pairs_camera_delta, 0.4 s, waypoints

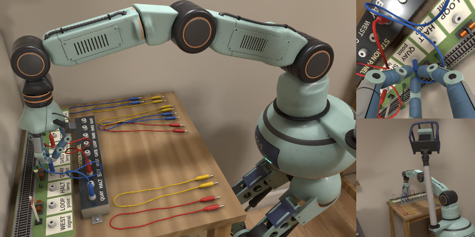R -312 90 807, -5 85 53, -87 22 -44, 9, tips 0 -13 146, 11 6 145, -11 6 146. Base. Camera 612, 0 -83 -55

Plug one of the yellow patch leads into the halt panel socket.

position x=+0 y=-1 z=-1 rotation rx=+0.0 ry=+0.0 rz=+0.0 grip=+8 thumb thumb_x=+0 thumb_y=-8 thumb_z=+1 index index_x=+4 index_y=+2 index_z=+1 middle middle_x=-4 middle_y=+2 middle_z=+1 | base forward=+0 left=+0 turn_left=+0.0
